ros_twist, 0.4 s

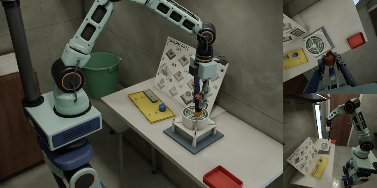R 441 -290 253, -1 -1 -100, -22 -98 1, 32. Base. Camera -381 -992 955, 51 67 -54, 80 -61 0

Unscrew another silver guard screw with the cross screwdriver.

twist: {linear: {x: 0.000, y: -0.001, z: 0.000}, angular: {x: 0.00, y: 0.01, z: 2.25}}
gripper: {position: 0.000}
cmd_vel: {linear: {x: 0.000, y: 0.000}, angular: {z: 0.000}}
